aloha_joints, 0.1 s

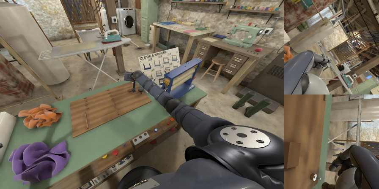R joints 49 19 -32 62 24 -46 -44, 781 -245 64, 53 -45 -72, 65 76 0, 15, tips 15 26 125, 15 68 125, 6 44 74, -10 40 66, -22 39 60. L joints -22 14 42 138 81 -37 56, 414 340 291, 67 -72 17, -73 -68 -3, 96, tips 15 12 123, 21 -106 124, 4 -106 125, -13 -107 122, -28 -104 102. Torso joints 651. Base. Head -26 46. Camera 123 -35 583, 63 -30 -72, -43 -90 0
[-0.384, 0.241, 0.733, 2.416, 1.414, -0.644, 0.970, 1.00, 0.015, 0.012, 0.123, 0.021, -0.106, 0.124, 0.004, -0.106, 0.125, -0.013, -0.107, 0.122, -0.028, -0.104, 0.102, 0.856, 0.328, -0.556, 1.077, 0.418, -0.802, -0.763, 0.16, 0.015, 0.026, 0.125, 0.015, 0.068, 0.125, 0.006, 0.044, 0.074, -0.010, 0.040, 0.066, -0.022, 0.039, 0.060, 0.651, 0.000, 0.000, 0.000, -0.450, 0.798]

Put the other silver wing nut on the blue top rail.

[-0.383, 0.241, 0.732, 2.416, 1.412, -0.645, 0.971, 1.00, 0.015, 0.012, 0.123, 0.021, -0.106, 0.124, 0.004, -0.106, 0.125, -0.013, -0.107, 0.122, -0.028, -0.104, 0.102, 0.859, 0.321, -0.560, 1.034, 0.426, -0.767, -0.778, 0.16, 0.015, 0.026, 0.125, 0.015, 0.068, 0.125, 0.006, 0.044, 0.074, -0.010, 0.040, 0.066, -0.021, 0.039, 0.059, 0.651, 0.000, 0.000, 0.000, -0.449, 0.798]
